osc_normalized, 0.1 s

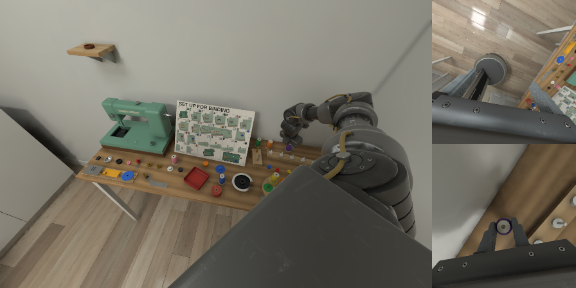R 335 -792 48, -4 -44 -90, -100 8 0, 30. L 380 280 481, 0 0 -100, 78 -62 0, 110. Base. Camera 112 -50 740, 53 -43 -73, -63 -78 0

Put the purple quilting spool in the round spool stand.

[0.000, 0.000, 0.025, 0.000, 0.000, 0.000, 0.64, 0.000, 0.000, 0.000, 0.000, 0.000, 0.000, -1.00, 0.000, 0.000, 0.000]
